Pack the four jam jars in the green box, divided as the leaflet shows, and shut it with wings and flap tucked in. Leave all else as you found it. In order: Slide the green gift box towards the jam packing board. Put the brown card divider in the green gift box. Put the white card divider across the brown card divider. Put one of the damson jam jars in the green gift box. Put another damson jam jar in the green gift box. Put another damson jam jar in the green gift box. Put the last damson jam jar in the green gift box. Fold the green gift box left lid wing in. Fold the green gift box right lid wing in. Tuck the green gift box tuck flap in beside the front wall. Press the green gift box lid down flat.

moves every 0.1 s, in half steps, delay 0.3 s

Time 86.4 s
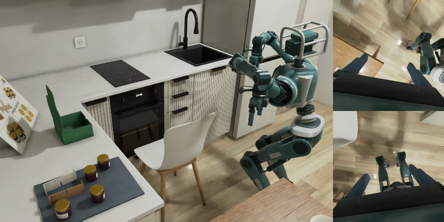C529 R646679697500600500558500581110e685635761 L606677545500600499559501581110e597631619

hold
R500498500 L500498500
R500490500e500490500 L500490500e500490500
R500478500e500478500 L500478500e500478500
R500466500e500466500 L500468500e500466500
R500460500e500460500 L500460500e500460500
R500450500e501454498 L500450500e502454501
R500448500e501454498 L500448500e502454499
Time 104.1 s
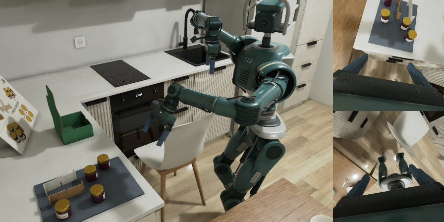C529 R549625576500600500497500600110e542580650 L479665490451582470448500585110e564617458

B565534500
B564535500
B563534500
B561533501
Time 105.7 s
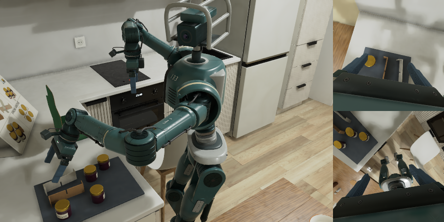C529 R465625527501600500496500600110e457580602 L395666442452582470448500585110e480617410

R460534524501518504460 L512502508505500491460
R436552534503528505460 L516504511508500488460
R427560540503534505460 L521506514509500484460
R424564543504536507460 L529506516511500482460
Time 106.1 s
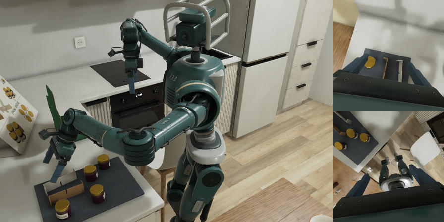C529 R463626528500600501498499600109e456581602 L395665442452583471448500585104e479617410

R423564545504536509460e498526531 L532510519512500480460
R423564545504536507468e499524527 L532516517512500480460
R423564545504536507500 L532522519512500480467
R423564545504536507500 L529528516509500484500
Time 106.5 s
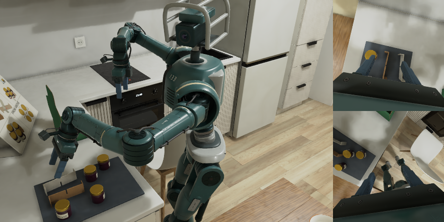C529 R449638535496600503521498598072e455587609 L399667444461589476448500585068e479617410

R423564545504536509500 L525532515508500488500
R423564545504536509500 L520534512505500491500
R424564543504536507500 L516534509504500495500
R424564543502536507500 L512534508
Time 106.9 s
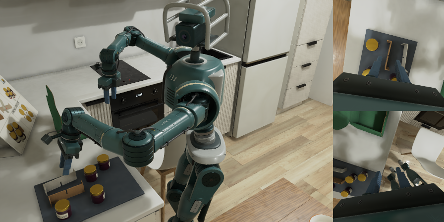C529 R432651544493599508546497589040e454593614 L406671448473595484448500585032e479618409

R424564543502534507500 L509532505
R425564545504530507500 L505528504
R428562542504526507500e489528489 L504524501
R438552535502522507500 L504520501
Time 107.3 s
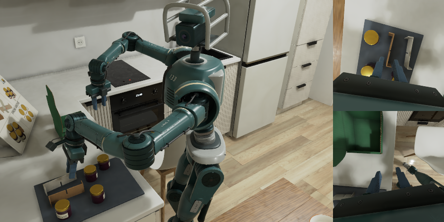C529 R416665553490599512567497574040e452601615 L409678450477596486448500585026e479620409

R451540528501516504500 L504516501
R473522513499508502500
hold
R500498500
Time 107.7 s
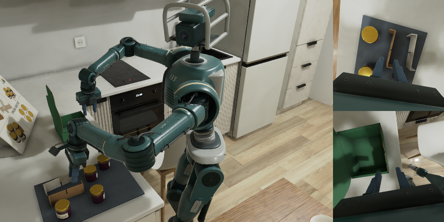C529 R401677562489598517581499559040e450607613 L410683451477596486448500585026e479622409

hold
hold
hold
hold
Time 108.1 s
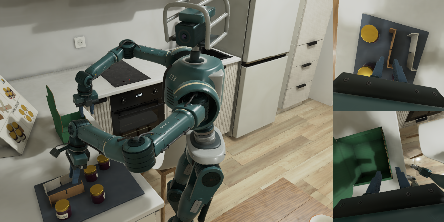C529 R398680564489598517583500556040e449609612 L410684451477596486448500585026e479623409

R502520501
R506542502502500501500
R505554504
R504554501
R502550501
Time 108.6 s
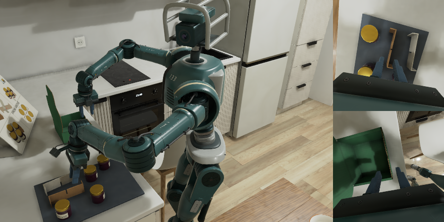C529 R398681564488598517583500556040e449610613 L410684451477596486448500585026e479622409

R502544501
R500526500
hold
hold
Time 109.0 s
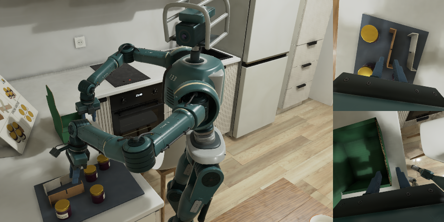C529 R399693564488598518583500556040e448615612 L410684451477596486448500585026e479622409

hold
R500500500500500500460
hold
hold
hold
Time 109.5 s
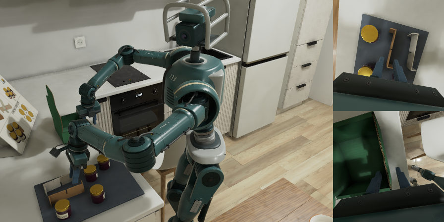C529 R399696564488598518583500556040e448617611 L410684451477596486448500585026e479622409

hold
hold
hold
hold
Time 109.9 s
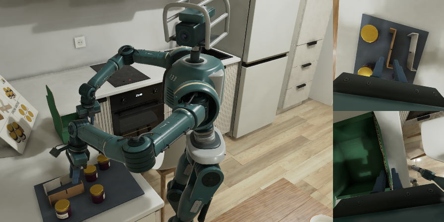C529 R399696564488598518583500556013e448617611 L410684451477596486448500585026e479622409

R508500492
R524500475
R537500458
R545500450
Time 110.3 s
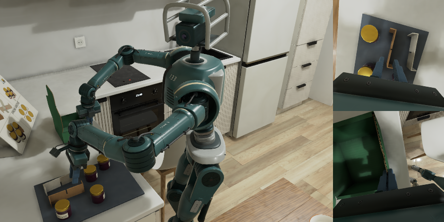C529 R399696564488598518583500556002e448617611 L410684451477596486448500585026e479622409

R548500449
R548500449
R548500449
R550500448e494492471
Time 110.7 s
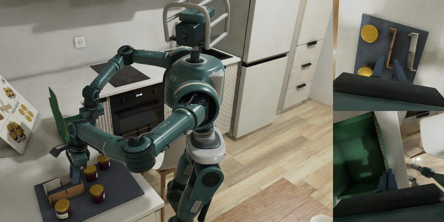C529 R406696557488598518583500556002e447616609 L410684451477596486448500585026e479622409

R550500448e493494467
R548500449e493496465
R545502452
R542502456
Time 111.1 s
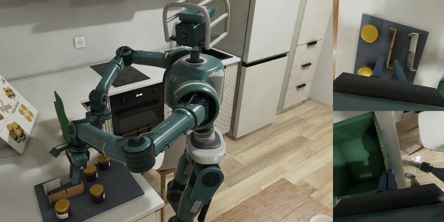C529 R416696547488598518583500556002e446616604 L410684451477596486448500585026e479623409

R532502467
R517502484
hold
hold
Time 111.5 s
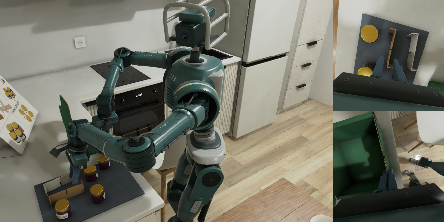C529 R426696537488598518583500556002e444615596 L410684451477596486448500585026e479623409

R498502501500500500528 L483516493501500498500
L466532486
R498500501 L463546485
R500494500 L468548487
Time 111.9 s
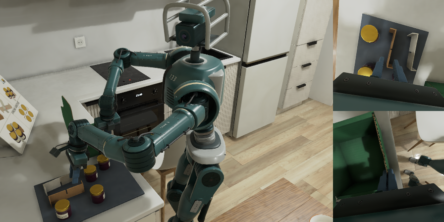C529 R428696535488598518583500556002e444615595 L410684451477596486448500585026e479623409

R500470500 L481550493
R501444502 L494546498
R505422518498496499500 L500528500
R514412539497494497500 L500510500
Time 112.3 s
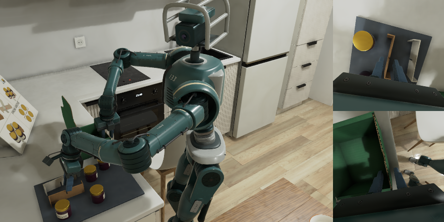C529 R428696535488598518583500556030e444615595 L403692448479597487448500585026e476626412

R522418562495490496500 L502500501
R526430578495486495500 L502500501
R528436585495484495500
R529438587496486493500
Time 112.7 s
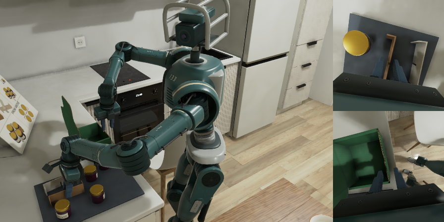C529 R429681539488598516582500558030e446607602 L402699448478597487448500585026e475628413

R531438588496486493500
R529438587496484493500e568482592
R529438587496484493500e574484585
R529438587496486493500
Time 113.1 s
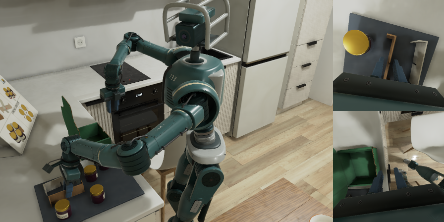C529 R434667556490599511575500566030e455601622 L403699448478597487448500585026e475628413

R529438587496486493500
R529438587493484494500
R529438587494484492500
R530438585496486493500
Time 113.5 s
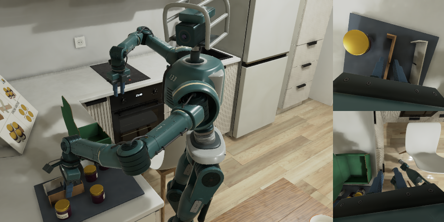C529 R440654574494600507568499574030e470599641 L403699448478597487448500585026e475628413

R525448574497488495500
R519460557497490495500
R510478532
hold
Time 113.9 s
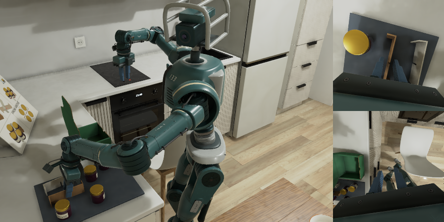C529 R447641592498600502559500581030e486602653 L403699448478597487448500585026e475628413

hold
hold
L500500500500500500474
hold
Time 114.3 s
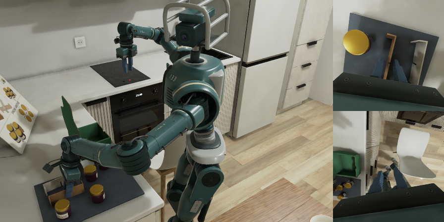C529 R449635599500600500555500583030e492604657 L403699448478597487448500585026e475628413

hold
hold
hold
hold
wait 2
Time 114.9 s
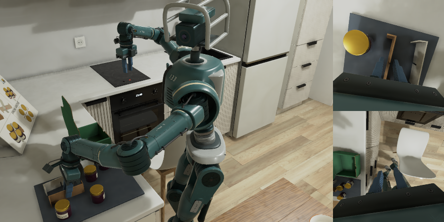C529 R449635599500600500556500583030e492604657 L403699448478597487448500585026e475628413

hold
hold
L500494500
L500470500
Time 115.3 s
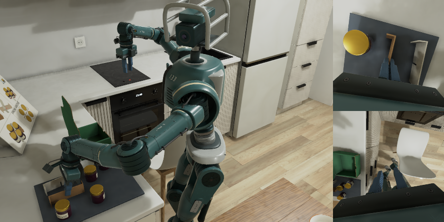C529 R449635599500600500556500583030e492604657 L403699448478597487448500585003e475628413

L500442500
L503414505501500498500e507462491
L508406515e501458496
L529432544501498498500
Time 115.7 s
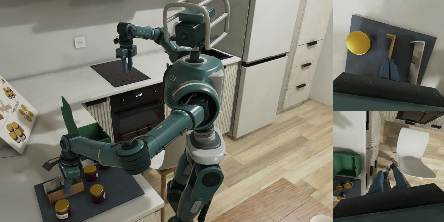C529 R449635599500600500556500583030e492604657 L403695448478597487448500585002e475628413

L552468575
L564492591500498500500
L565496595500498500500
L565498595501496498500
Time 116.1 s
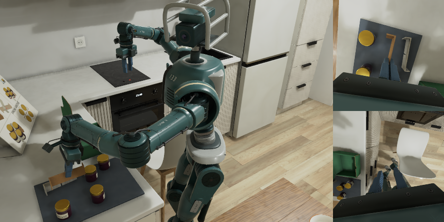C529 R449635599500600500556500583030e492604657 L407679454479597487447500585002e476621412

L565498593
L565498595501498498500
L560498598
L542498603501498498500e443498569
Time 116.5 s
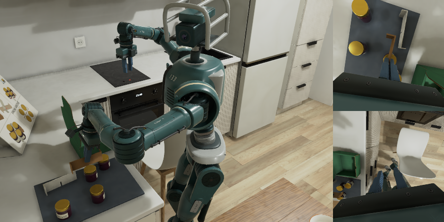C529 R449635599500600500556500583030e492604657 L420678473479597486445500584002e471620416

L520498607e440496587
L489498607e444498596
L466500605
L453502601
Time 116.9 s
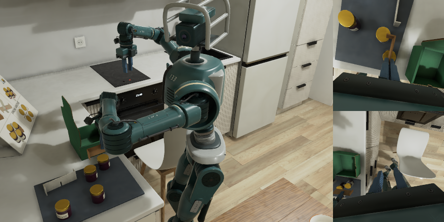C529 R449635599500600500556500583030e492604657 L431678494479597486444500583002e461620427

L447502599
L443500600501500502500
L442500596
L449500583
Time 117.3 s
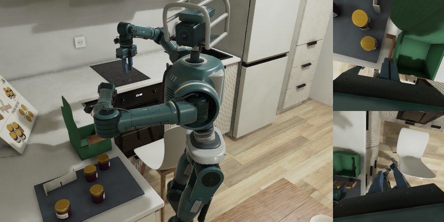C529 R449635599500600500556500583030e492604657 L424678516480597486444501583002e451621448

L461500564
L478498535
hold
L496500499
